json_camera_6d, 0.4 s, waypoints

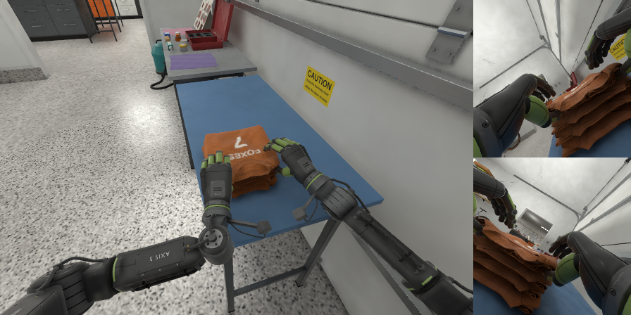R 101 0 635, -51 -10 86, -29 -92 -28, 38, tips 15 21 124, 21 75 125, 4 72 125, -13 73 122, -27 76 110. L -35 34 600, -4 -21 98, 2 98 21, 36, tips 15 -23 124, 21 -73 125, 4 -76 125, -14 -72 122, -27 -76 110. Base. Head 0 42. Camera 1278, 0 -74 -67
{"right": {"position": [0.101, 0.000, 0.635], "rotation": [-0.812, 0.386, -0.437, -0.287, -0.917, -0.276], "gripper": 0.038, "thumb": [0.015, 0.021, 0.124], "index": [0.021, 0.075, 0.125], "middle": [0.004, 0.072, 0.125], "ring": [-0.013, 0.073, 0.122], "little": [-0.027, 0.076, 0.110]}, "left": {"position": [-0.035, 0.034, 0.600], "rotation": [0.999, -0.029, 0.030, 0.022, 0.977, 0.212], "gripper": 0.036, "thumb": [0.015, -0.023, 0.124], "index": [0.021, -0.073, 0.125], "middle": [0.004, -0.076, 0.125], "ring": [-0.014, -0.072, 0.122], "little": [-0.027, -0.076, 0.110]}, "base": [0.000, 0.000, 0.000], "head": [0.002, 0.731]}

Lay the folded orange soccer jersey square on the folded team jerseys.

{"right": {"position": [0.103, 0.000, 0.629], "rotation": [-0.813, 0.385, -0.437, -0.281, -0.917, -0.285], "gripper": 0.042, "thumb": [0.015, 0.017, 0.125], "index": [0.021, 0.076, 0.125], "middle": [0.004, 0.075, 0.126], "ring": [-0.012, 0.075, 0.122], "little": [-0.027, 0.077, 0.109]}, "left": {"position": [-0.035, 0.033, 0.595], "rotation": [0.999, -0.028, 0.031, 0.021, 0.977, 0.210], "gripper": 0.045, "thumb": [0.015, -0.014, 0.125], "index": [0.021, -0.075, 0.126], "middle": [0.004, -0.075, 0.125], "ring": [-0.013, -0.075, 0.121], "little": [-0.028, -0.076, 0.109]}, "base": [0.000, 0.000, 0.000], "head": [0.001, 0.731]}
